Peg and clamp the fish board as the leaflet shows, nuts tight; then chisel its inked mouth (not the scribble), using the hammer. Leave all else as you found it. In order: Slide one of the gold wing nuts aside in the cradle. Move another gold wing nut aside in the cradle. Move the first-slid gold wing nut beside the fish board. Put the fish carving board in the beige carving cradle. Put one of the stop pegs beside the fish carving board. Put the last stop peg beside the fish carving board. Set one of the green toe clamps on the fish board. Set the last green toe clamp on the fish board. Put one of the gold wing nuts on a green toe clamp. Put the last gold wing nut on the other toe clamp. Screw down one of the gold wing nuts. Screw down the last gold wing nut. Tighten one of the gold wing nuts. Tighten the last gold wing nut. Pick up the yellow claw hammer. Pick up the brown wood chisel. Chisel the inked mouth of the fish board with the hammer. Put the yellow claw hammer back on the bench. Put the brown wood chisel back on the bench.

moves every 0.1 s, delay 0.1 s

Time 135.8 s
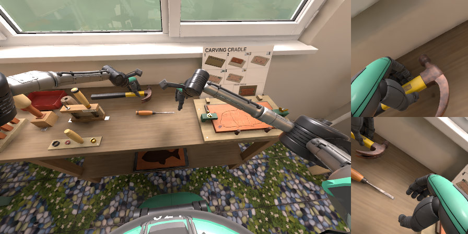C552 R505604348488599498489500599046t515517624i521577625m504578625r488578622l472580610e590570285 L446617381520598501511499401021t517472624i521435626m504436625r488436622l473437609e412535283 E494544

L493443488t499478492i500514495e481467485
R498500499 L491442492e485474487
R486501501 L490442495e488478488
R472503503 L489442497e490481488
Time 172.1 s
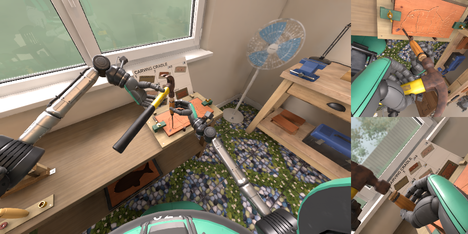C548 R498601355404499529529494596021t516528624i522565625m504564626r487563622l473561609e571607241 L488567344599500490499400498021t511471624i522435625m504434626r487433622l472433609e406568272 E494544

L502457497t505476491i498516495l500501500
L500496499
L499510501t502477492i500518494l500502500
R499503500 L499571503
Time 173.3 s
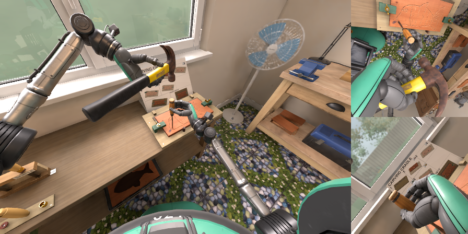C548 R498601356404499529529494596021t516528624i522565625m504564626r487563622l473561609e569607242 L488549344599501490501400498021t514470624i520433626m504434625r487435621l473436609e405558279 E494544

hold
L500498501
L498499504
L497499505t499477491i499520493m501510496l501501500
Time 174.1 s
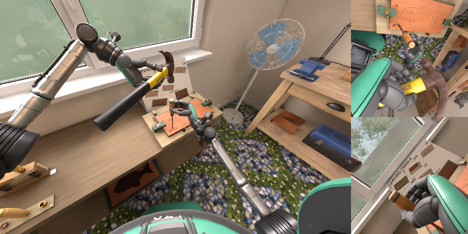C548 R498601356404499529529494596022t516528624i522565625m504564626r488563622l473561609e570607242 L487561346599501489501400498021t511471623i522435626m504434625r487434622l473434610e406560278 E494544

L499461499e498484507
L500394500t510474491i499514495r501505498l500504499e499455522
L502426497t508475492i499517495
hold
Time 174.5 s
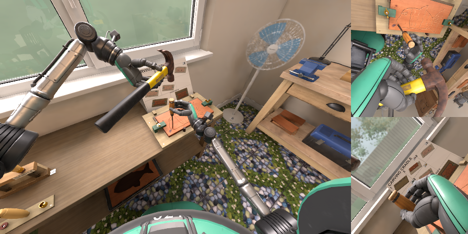C548 R498602356404499529529494596022t516528624i522565625m504564625r488563622l473561609e570607242 L487551345599501490501400498021t512471623i522435626m504434626r488434621l473433609e406560278 E494544

Lt503475491m501508497r500501500
L499537502t500477491i498519493l500501500
L500605503
L500583500t500478492i498518494
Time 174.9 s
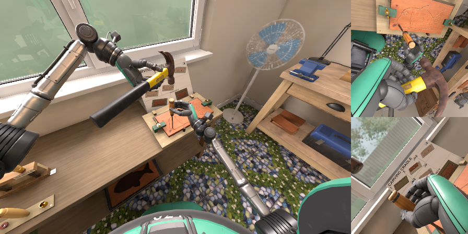C548 R498602356404499529529494596022t516528624i522565625m504564625r488563622l473561609e570607242 L487561346599501489501400498021t513470623i521433626m504434626r488434621l472435609e406560278 E494544

R500503500 L500462499
Rt497526491i498484494m501492497 L500395500t508475491i500515495r500505499l501504499e499457522
L502427497t506476491i500519494m500510496r500504499
L501482498
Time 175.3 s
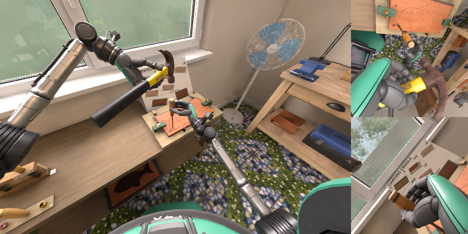C548 R498601356404499529529494596022t516528624i522565625m504564625r488563622l473561609e570607241 L487554346599500490500400497021t513470623i521433626m505434626r488434621l473435609e406560278 E494544

Lt502476491m500509497
L499536502
R500503500 L500606502
L500584500t501476491
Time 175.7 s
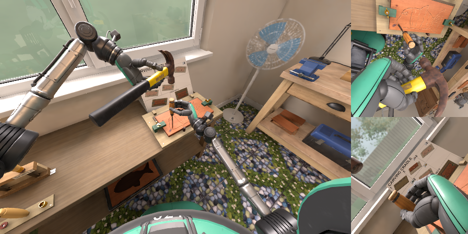C548 R498601356404499529529494596021t516528624i521564625m504564625r488563622l473561609e570607242 L487560346599501489501400498021t514470623i521433626m504434626r487434621l473435609e406559278 E494544

L499462499
R500503499 L500395500t507475491i499514496r501505499l500503500e500456522
L502427497t504477491i499519494r501504499l500501500
hold
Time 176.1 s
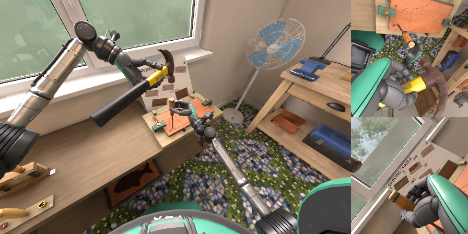C548 R498601356404499529529494596021t516528624i521564625m504564625r488563622l473561609e570607242 L487550345599501490501400498021t515469623i521433626m504434626r488434622l473434609e406560278 E494544

hold
L499537502t500477492l500501500
L500605503
L500583501
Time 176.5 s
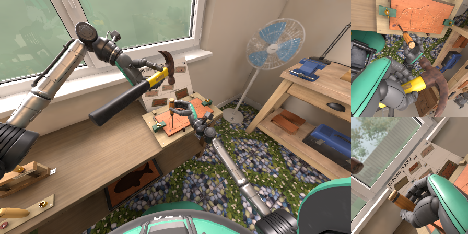C548 R498601356404499529529494596021t516528624i521564624m504564625r488563622l473561609e570607242 L487560346599501489501400498021t515469623i521433626m504434626r488434621l473434609e406560278 E494544

R500504500 L499461499e498484507
L500395499t507476491i500514496l500503500e499455521
L502427496t503478491i500518494
L501482498
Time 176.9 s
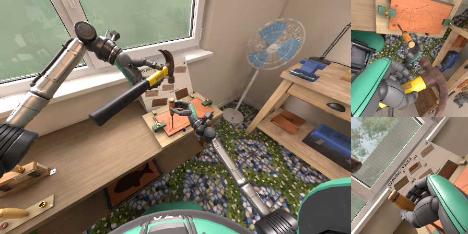C548 R498602356404499529529494596021t516528624i521565625m505564626r488563622l473561609e570607242 L487551345599501490501400498021t516469624i521432626m504433626r488434621l473434609e406560278 E494544

Ll500501500
L499537503
L500606503t500477491i499519494
L500584501t500475490l500501500
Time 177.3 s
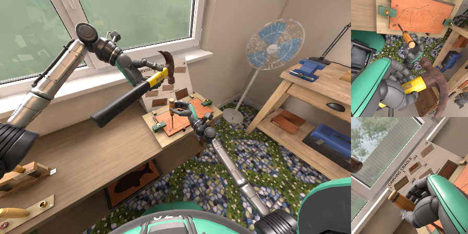C548 R498602356404499529529494596021t516528624i521565624m505564626r488563622l473561609e570607241 L487560346599501489501400498021t516469623i522433626m504434626r488434621l473434609e406560278 E494544

L499462499
L500395499t507474490i499515495l500504499
Rt498527490 L502427496t503476491i499520494m500511496
L502481497e499489505
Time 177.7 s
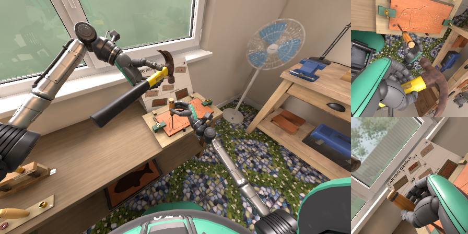C548 R498602355404499528528494596021t514528624i521564624m505564625r488563622l473561609e570607241 L487551345599501490501400498021t516469623i521432626m504433626r488434622l473434609e406560277 E494544

hold
L499537502
Rt500527490i500485495 L499606503t499477491
L499584500
